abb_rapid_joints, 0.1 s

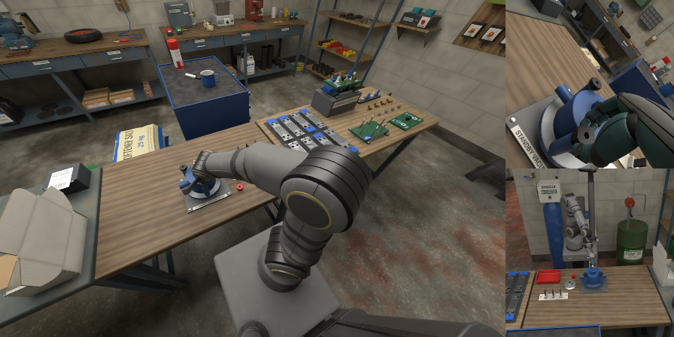R joints -48 -6 -25 133 -29 20 36, 417 135 130, -1 0 -100, 98 18 -1, 23, tips 12 21 104, 20 56 105, 6 57 105. Torso joints 513. Base. Camera 8 125 660, 56 -28 -78, -45 -89 0
MoveAbsJ [-47.8,-6.4,-25.2,132.6,-29.1,19.6,36.2], vmax, fine, tool0;
g_MoveTo 22.7;
Set_thumb [12.3,21.3,103.9];
Set_index [20.0,56.0,105.4];
Set_middle [5.6,57.4,104.7];
Set_torso [513.1];
Set_base [0.0,0.0,0.0];

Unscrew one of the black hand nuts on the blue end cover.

MoveAbsJ [-79.3,-10.7,-62.2,131.6,0.5,17.5,-16.3], vmax, fine, tool0;
g_MoveTo 7.8;
Set_thumb [12.6,35.2,100.8];
Set_index [19.0,48.0,103.4];
Set_middle [4.6,50.2,102.7];
Set_base [-0.1,-0.1,0.0];
